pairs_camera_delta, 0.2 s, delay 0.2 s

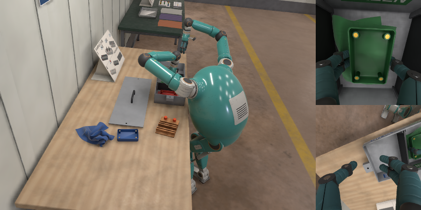R 216 -454 2174, -8 81 58, -39 51 -77, 50, tips 0 -34 145, 12 33 146, -12 33 147. L 96 -179 2071, -16 79 59, 7 -58 81, 79, tips 0 52 145, 12 -44 147, -12 -44 147. Base. Camera 1087, 8 -81 -58

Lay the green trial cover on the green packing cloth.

R: position x=+0 y=+0 z=+0 grip=-1 thumb thumb_x=+0 thumb_y=+0 thumb_z=+0 index index_x=+0 index_y=+0 index_z=+0 middle middle_x=+0 middle_y=+1 middle_z=+0 | L: position x=+0 y=+1 z=+0 rotation rx=+0.0 ry=+0.0 rz=-0.1 grip=+10 thumb thumb_x=+0 thumb_y=+3 thumb_z=+0 index index_x=+0 index_y=-10 index_z=+0 middle middle_x=+0 middle_y=-10 middle_z=+0 | base forward=+0 left=+0 turn_left=+0.0
